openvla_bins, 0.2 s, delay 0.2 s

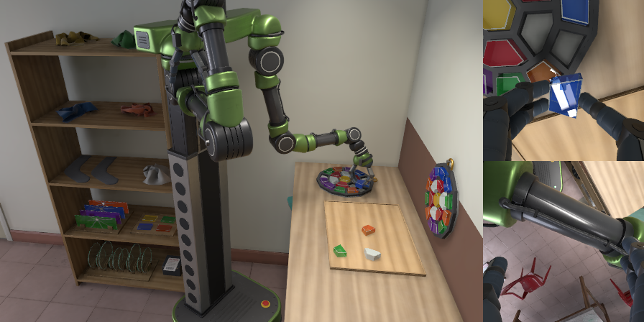R -137 -212 1046, 2 89 46, 78 27 -56, 126, tips 0 -75 146, 12 74 147, -12 74 147. L 579 97 1886, 2 89 45, 84 23 -50, 30, tips 0 25 145, 12 -22 146, -12 -22 147. Base. Camera 1855, -2 -89 -46

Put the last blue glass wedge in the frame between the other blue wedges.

128 128 128 128 128 128 255 128 128 128 128 128 128 128 128 128 142 117 153 127 102 115 31 128 128 128 128 128 128 128 128 128 128 128 128
